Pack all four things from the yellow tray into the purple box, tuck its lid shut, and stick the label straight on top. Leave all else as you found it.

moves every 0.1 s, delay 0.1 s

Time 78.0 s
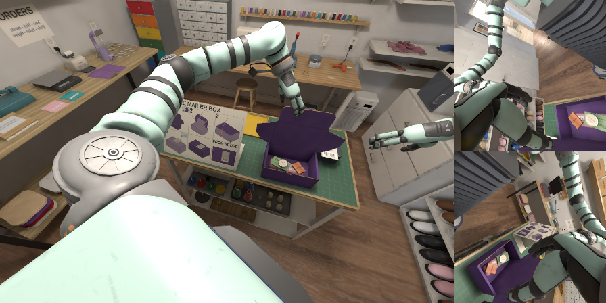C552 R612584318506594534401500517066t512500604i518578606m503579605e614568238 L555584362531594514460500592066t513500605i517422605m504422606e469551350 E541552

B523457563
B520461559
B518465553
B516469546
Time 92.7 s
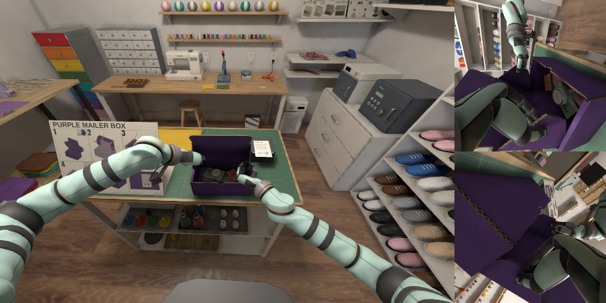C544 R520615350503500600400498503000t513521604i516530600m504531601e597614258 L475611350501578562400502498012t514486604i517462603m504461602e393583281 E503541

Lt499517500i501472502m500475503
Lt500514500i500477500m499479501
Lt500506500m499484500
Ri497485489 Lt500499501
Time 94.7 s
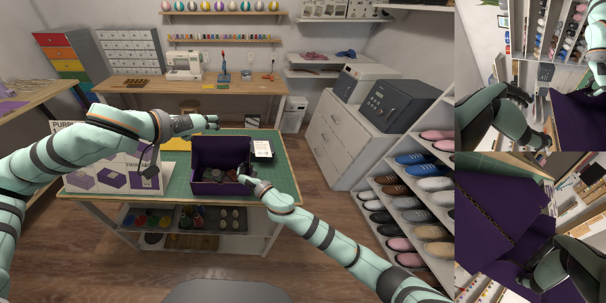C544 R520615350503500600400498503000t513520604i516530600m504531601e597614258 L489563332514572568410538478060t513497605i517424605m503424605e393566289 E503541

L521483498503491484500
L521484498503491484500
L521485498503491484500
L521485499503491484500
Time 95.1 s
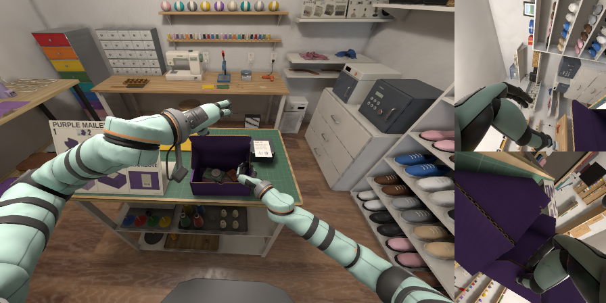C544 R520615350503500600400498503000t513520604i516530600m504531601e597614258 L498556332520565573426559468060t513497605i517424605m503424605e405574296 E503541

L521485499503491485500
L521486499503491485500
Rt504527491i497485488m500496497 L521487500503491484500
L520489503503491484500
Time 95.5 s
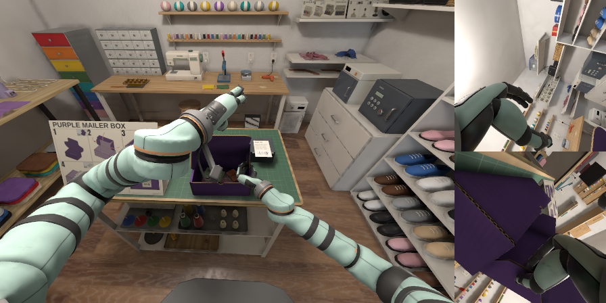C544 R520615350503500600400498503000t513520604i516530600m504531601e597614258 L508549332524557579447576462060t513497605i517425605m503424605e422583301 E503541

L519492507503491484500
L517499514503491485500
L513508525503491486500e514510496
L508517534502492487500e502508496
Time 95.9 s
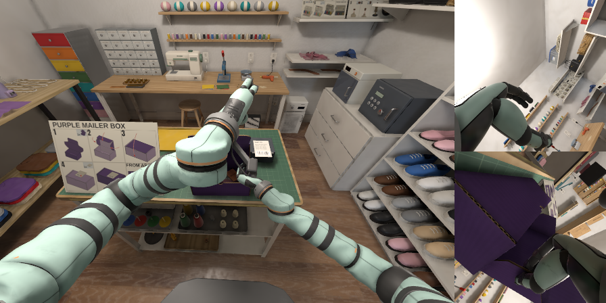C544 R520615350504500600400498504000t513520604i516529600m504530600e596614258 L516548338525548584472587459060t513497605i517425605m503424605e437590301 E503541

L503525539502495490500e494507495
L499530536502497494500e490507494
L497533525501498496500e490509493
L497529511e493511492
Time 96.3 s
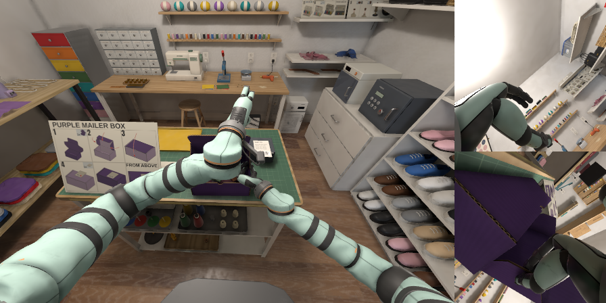C544 R520615350503500600400498503000t513520604i516529599m504530600e597614258 L518559354524542587487591460060t513497605i517425605m503424605e437593298 E503541

L498522497500499499500e495511491
L498515489e497510492
L499511486
L499510486
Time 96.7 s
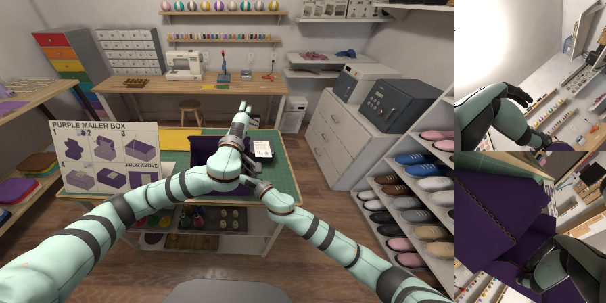C544 R520615350503500600400498503000t513520604i516529599m504530600e597614258 L517569353524542588489591460060t513497605i517425605m503424605e435598295 E503541

L499510488
L500512489
Rt504528490m501496497 L500513490t500504499
L499515493498500501500t501506499
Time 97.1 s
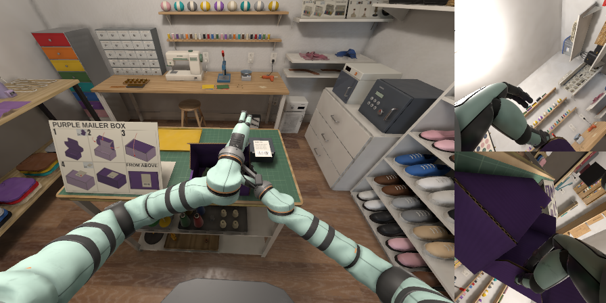C544 R520615350503500600400498503000t514520604i516529600m504530600e597615258 L517574347524542587489591459056t512493605i517425605m503424605e435602291 E503541

L498516497492500502500t501507499e498503496
L497516502487500504500t500507499
L498515505484500505500t499506500
L499514506483500505500t498505500
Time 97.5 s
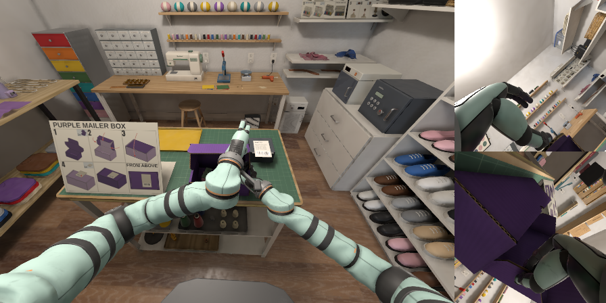C544 R519615351503500600400498503000t514520604i516529600m504530600e596615259 L517581347522555580485583447059t514496604i517425605m503424605e435605289 E503541

L501512505483500505500
L501512505483500505500t498506499
L501512506482500505500e512496505
L501512507482500505500t497506499e512494507
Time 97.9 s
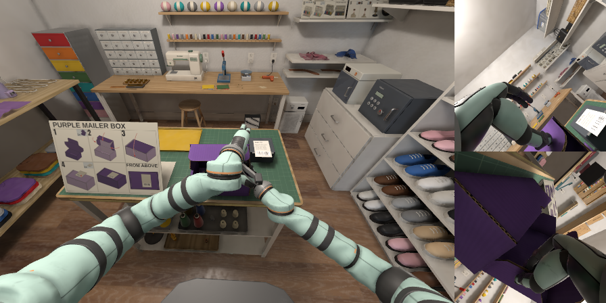C544 R519615350503500600400498503000t514520604i516529600m504531600e596615258 L517588349518576562480565426059t514496604i517425605m503424605e440605289 E503541

L501512508483500505500e509490510
L501512508483500505500e506485513
L500512509483501505500e504481515
L500512510483501505500t498504500e504480515
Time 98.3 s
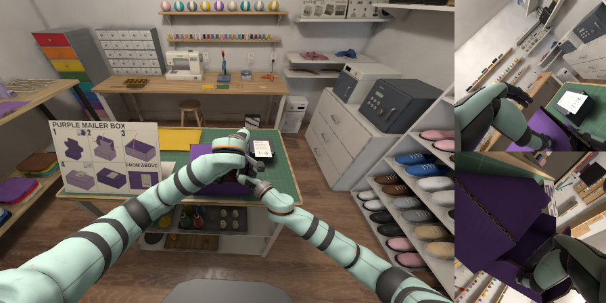C544 R519615350503500600400498503000t514520604i516529600m504531600e596615258 L518594352511591539476541412062t512499604i517425605m503424605e444600293 E503541

L500513511483500505500t498502500e506481514
L501512512485500504500t499500500e505480513
L501511513487500503500t499498500e504480512
L499508510490500503500t499496501
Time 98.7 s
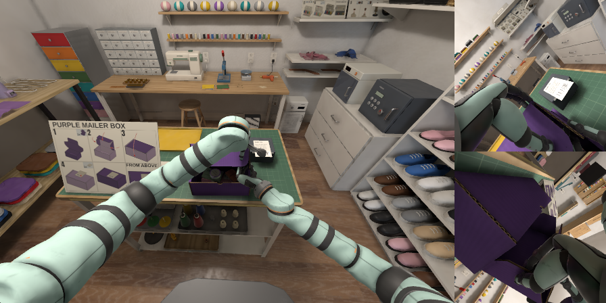C544 R520615350503500600400498503000t514520604i516529600m504531600e596615258 L518600356504599515474516405066t512503604i517425605m503424605e447592300 E503541

L499503504t499494501
Lt499493501
L499499500t499491501
Lt500490500
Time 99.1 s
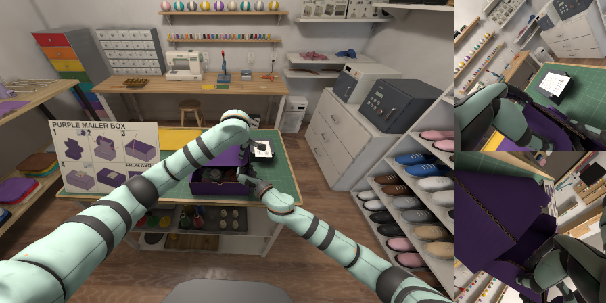C544 R520615350503500600400498503000t514520604i516529600m504531600e597614258 L518602358502600508474508404066t512503604i517425605m503424605e448588302 E503541

Lt500497501i500504500m500505500
Lt500499500i500510500
Lm500505500
Rt503527490i497485488 Li500504500m500505500
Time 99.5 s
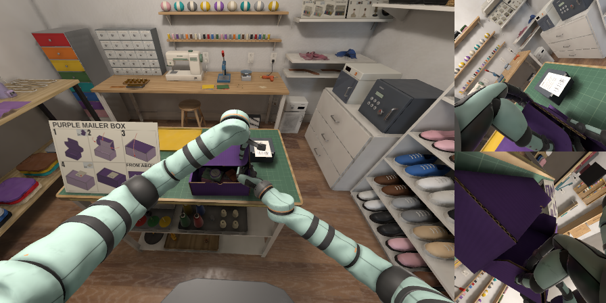C544 R520615351503500600400498503000t513520604i516529600m504531600e597614259 L518602358502600508474508404062t513504604i517430606m503428605e448588302 E503541

Li500502500m500505500
Lt500494501i500502500m500501500
Lt500489502i500505500m500500499
Lt500489501m500499499
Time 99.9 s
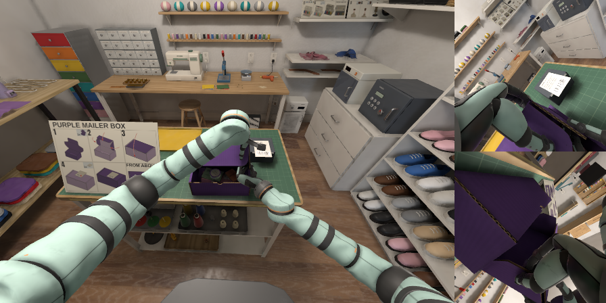C544 R520615350503500600400498503000t513520604i516529600m504531600e597614258 L518602358502600508474509404058t513504604i517434606m503432605e448588302 E503541

Lt500490501i500503499m501500500
Lm500500501
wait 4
Rt502516496i498491493m500498498
Rt500501500i500499500m500499500
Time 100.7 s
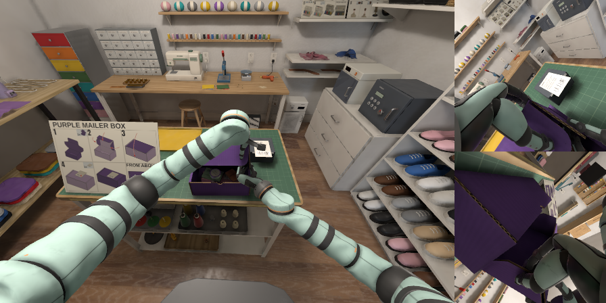C544 R520615351503500600400499503000t513520604i516529600m504531600e597614259 L518602358502600508474508404054t513501604i517437605m503432605e448588302 E503541

Rt500499500i500501500m500501500
Rt500499500i500501501m500502500
R499499499t500499499i500501500m500503499
Rt501498499i500503501m500503500 Li500502500
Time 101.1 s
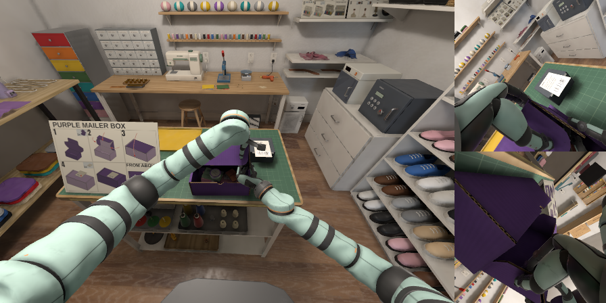C544 R520615350503500600400498503001t513517605i516530600m504532601e597614258 L518602358502600508474509404054t513500604i517437605m503432605e448588302 E503541

Rt501496499i501517503m499514502
Rt500495500i501521504m499517504 Lt500495500
Rt500498500m499515503
Rt500502501i501514502m500513503 Lt501493501i500505500m500502500
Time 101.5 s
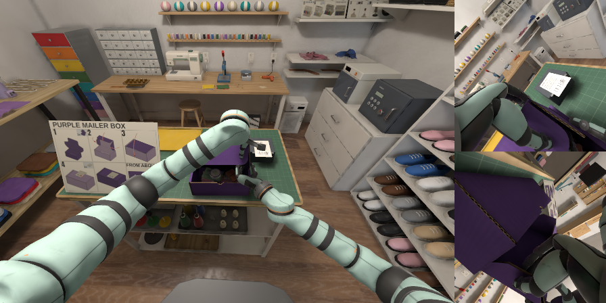C544 R519615350503500600400498503016t513514604i517542603m504543602e597614258 L518602358502600509474509404053t513499605i517436605m503432605e448588302 E503541

Rt500505501
Rt500506501 Lm500502500
Rt500506500m500503501 Lt501493500
Rt500506499i500501500
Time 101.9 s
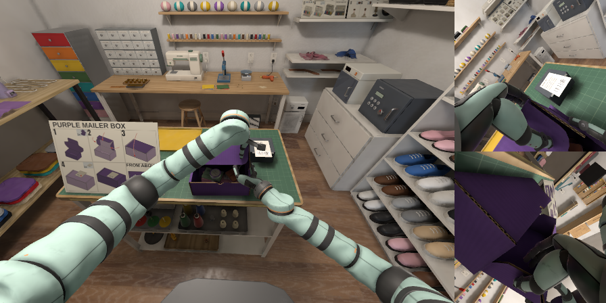C544 R519615350503500600400498503026t513516605i518555605m504555605e597614258 L518602358502600509474509404051t513499605i517437605m503433605e448588302 E503541

R499499496t500506499 Li500505499
R498499490
R496498481t499505500
R495498469
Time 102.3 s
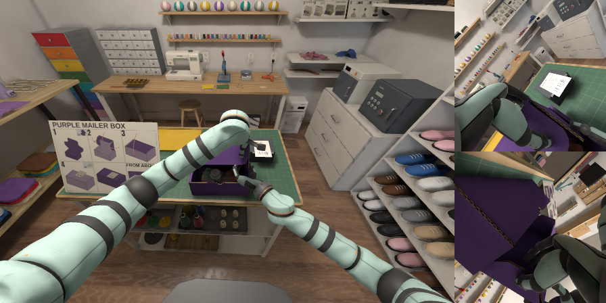C544 R519615348503500600400498503023t513520604i518556605m504557606e597615257 L518602358502600509474509404050t513498604i517437605m503434605e448588302 E503541

R495498468
R497498482t500502500
Rt500499500
hold
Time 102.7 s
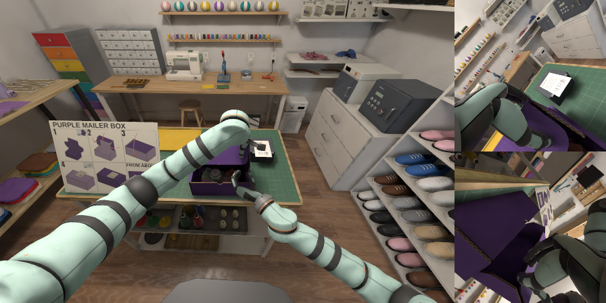C544 R518615338503500600400498503020t512524604i518556605m504557606e598617251 L518602358502600509474509404050t513498604i517437605m503434605e448588302 E503541

Rt500498500
Lt500493500i500506499m500502499
hold
R499499499
hold
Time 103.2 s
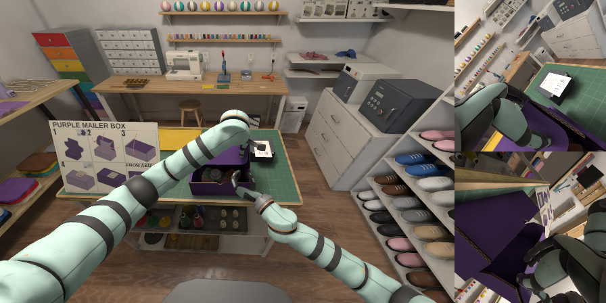C544 R518615338503500600400498503022t512522605i518556605m504557606e598617250 L518602358502600509474509404048t513497604i517437605m503436605e448588302 E503541

hold
R513496491
R526494483 L500500498501500500500
R531493480 L500504493507500500500
R532493480 L500508487513500500500
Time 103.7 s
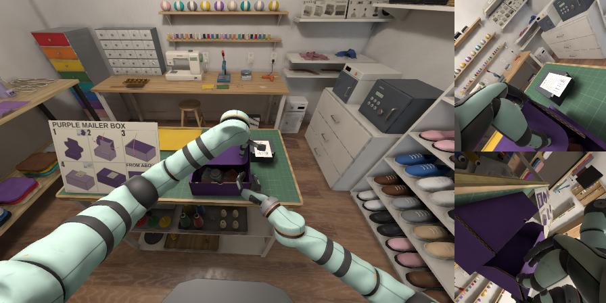C544 R523614334503500600400498503022t512522605i518556605m504557606e603615246 L518602358502600509474510404048t513497604i517437605m503436604e448588301 E503541

R532492481 L499511485515500500500
R529493482 L498512485515500500500
R517495489e512492484 L499513486515500499500
Re504497496 L499514487516500499500
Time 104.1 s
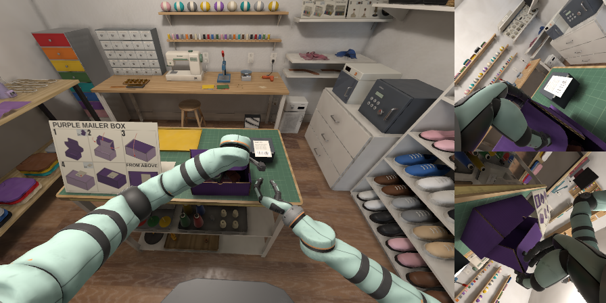C544 R537612326503500600400498503022t512522605i518556605m504557606e614610234 L518606354502595530474530408047t513496604i517437605m503436604e443596297 E503541

R499499500 L498514489516500500500
L499515490515500500500
L499516490515500500500
L499515491515500500500
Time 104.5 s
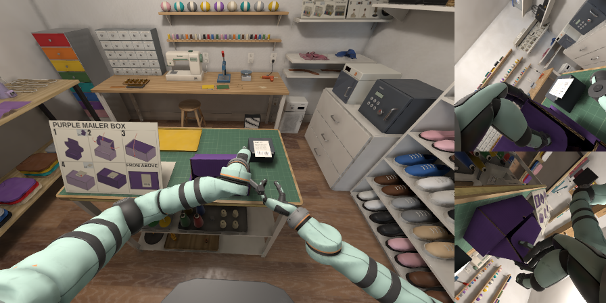C544 R539611326503500600400498503022t512522605i518556605m504557606e615609233 L518612349503586551474550418047t513496604i517437605m503436604e439602292 E503541

L499509494510500500500
Le497499501
hold
hold
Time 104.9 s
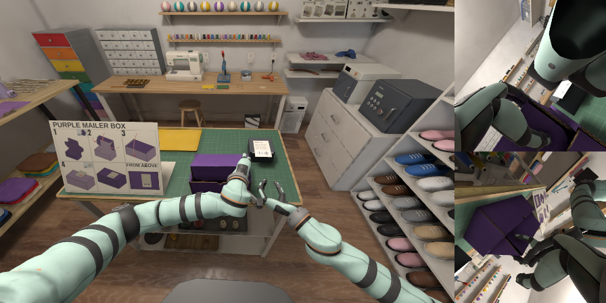C544 R539611326503500600400498503022t512522605i518556605m504557606e615609233 L518616347503577563474562426047t513496604i517437605m503436604e437604290 E503541

L498500499494502496500t500496500i500505500
L497500498487504492500t500499500i500502500
L497499497485503493500t500501500i500499500m500499500
L498498498486502497500t500501500m500498500
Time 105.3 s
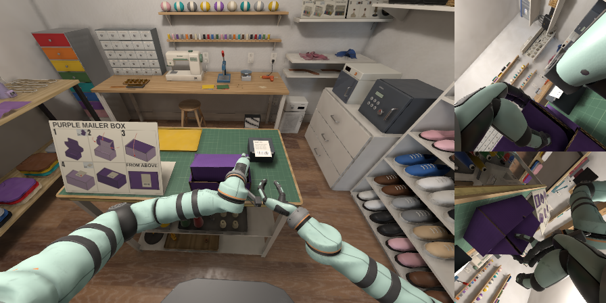C544 R539611326503500600400498503022t512522605i518556605m504557606e615609233 L518616347509583555475556421048t513496604i517436605m503436604e435603290 E503541

L499498498486501500500t499501500i500500499m500497500
L499498497486501503500t499502500i500499500m500497500e506494506
L498498497485501504500t500505500i500495500m500493500
L498498496485500504500t500507500i500486500m500488500
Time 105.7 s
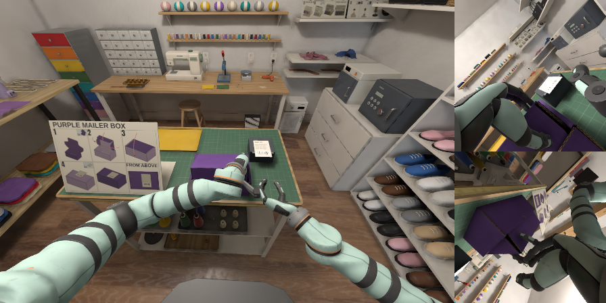C544 R539611326503500600400498503022t512522605i518556605m504557606e615609233 L517616345511593536474538411053t513498604i518432605m503433604e436602292 E503541

L499499495486500505500t500504500i500486499
L499501495487500504500t500500501i500487499
L499503495490500503500t500497500m500497500
L499505495493500502500i500499500m500500501
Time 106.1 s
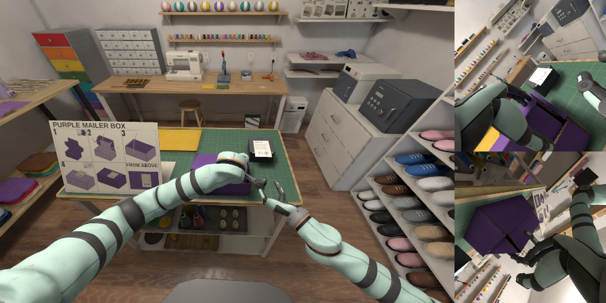C544 R539611326503500600400498503022t512522605i518556605m504557606e615609233 L517617343505599515472516405072t513504604i518417604m503420604e440601293 E503541

L499507495496500501500i500504501
L498508495498500501500i500506501
L499509496m501503501
L499509497
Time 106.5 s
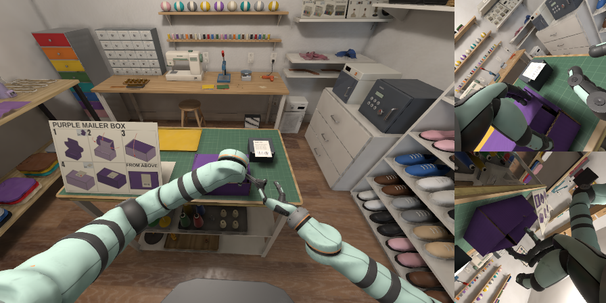C544 R539611326503500600400498503022t512522605i518556605m504557606e615609233 L517620341503600508472509404071t513501604i518418605m503417605e441602293 E503541

L499508497e497501499
L499507497m500504501e497500500
L499506498m500505501
L499505498
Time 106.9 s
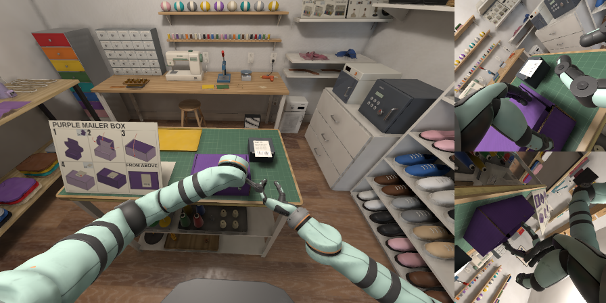C544 R539611326503500600400498503022t512522605i518556605m504557606e615609233 L517624340502600508472509404069t513501604i518420605m504418605e440602292 E503541

L499504499
L499503499m500504500
L499502499
L499502499
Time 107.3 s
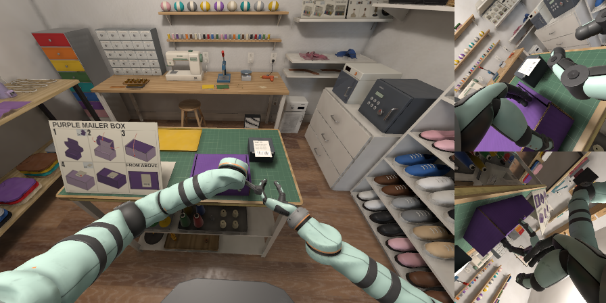C544 R539611326503500600400498503022t512522605i518556605m504557606e615609233 L517626340502600508472509404068t513501604i518420605m503420606e440603291 E503541

hold
Lm500503500
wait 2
Rt501499500i500502501m500499499
Rt500492501i499510502m500493495
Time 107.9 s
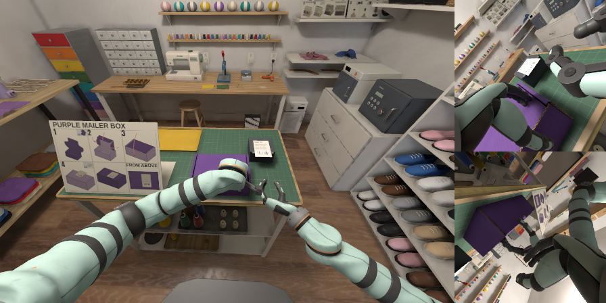C544 R539611326503500600400498503022t512522605i518556605m504557606e615609233 L517626340502600509472509404068t513501604i518420605m503420605e440603291 E503541

Rt500481502i497521502m501484481
Rt500472500i496527499m501483469
Rt501474497i498522497m500489466
Ri497515496m500494475
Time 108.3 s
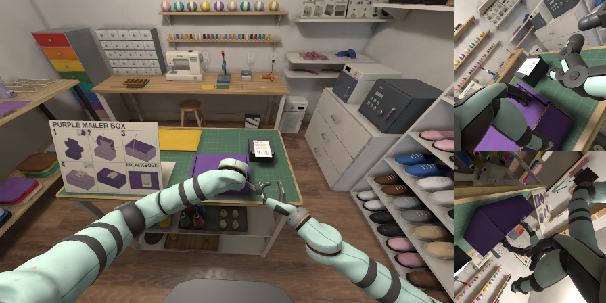C544 R539611326503500600400498503040t512506607i517574608m505542588e615609233 L517626340502600509472509404068t513501604i518420605m503420605e440603291 E503541

Rt500492498
Ri498504498m501499495
Ri499503499
Rt500506501i499498500m500500499 L498499499t500497500i500502500m500504500
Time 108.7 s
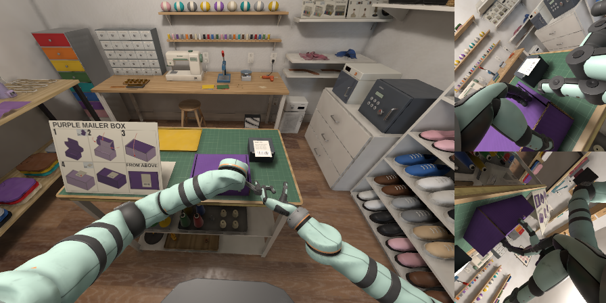C544 R539611326503500600400498503059t513490603i514587605m505537564e615609233 L517626340502600509472509404068t513501604i518420605m503420605e440603291 E503541

R500500504500500494500t500511501i499493500 L493487500499502500500t500491500i500508500m500508500
R501503510500500487500t500513501i500488501 L487471503499505500500t500487500i500513500m500512500
R501504513500500483500t500513500i500487500 L476471509499509501500t500487500i500513500m500512500
R502505513500500482500t500512500i500487500 L465482514499514502500t500488500i500512500m500512500
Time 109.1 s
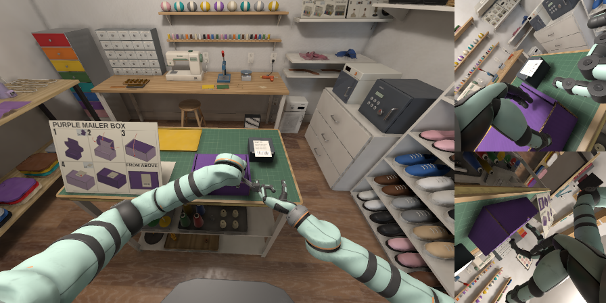C544 R539612328503499600400508503047t513499605i513580605m505537563e618605239 L514620341503600508468508405054t513494604i518427605m503427605e437601293 E503541

R502504513500500482500t500512500i500488500 L460488515499516501500t500489500i500511500m500511500
R501504513500500483500t500513500i500488500 L459489516500516501500t500495500i500504500m500501500
R501504513499500483500t500502500i500498500 L459490516500516501500t500502500m500501500
R502504513499500482500t501510498i501490498m500500498 L459490516499516501500t500499500i500502500m500503500
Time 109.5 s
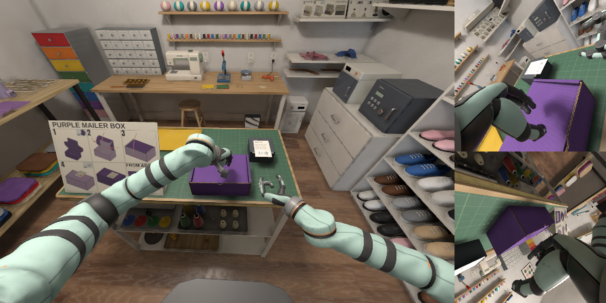C544 R540615334503497600406534504025t513513605i513565605m505537563e621596252 L498615347502600506448507415029t513481604i518441605m503440605e421595293 E503541

R503505513500500482500t500499500i500497500m500500499 L460490516499516502500t500493499i500506499m500504499
R503505513500500483500t500503500i500496500 L460490516499516502500t500499500i500501500m500501500
R503505513499499483500t500501500m500500501 L460490516499516501500t500499500i500501500m500501500
R503506514499499483500t501515497i502486497m500500499 L460490516499516501500t501489497i500507498m500505499
